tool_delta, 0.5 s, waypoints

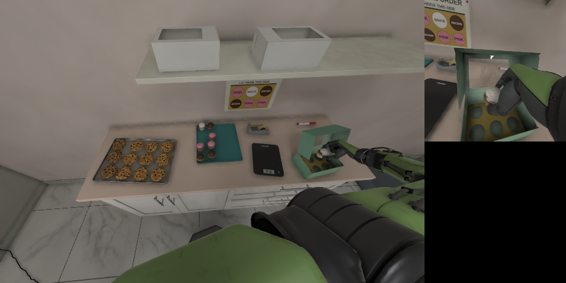R 575 618 385, -39 90 18, 26 -8 96, 24, tips 15 20 124, 15 73 125, 6 44 71, -10 40 63. Base. Camera 767, 0 80 59, 100 0 0

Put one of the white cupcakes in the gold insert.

R473521540474489555497t499502500i500499501m500500500r500500500 B500500500
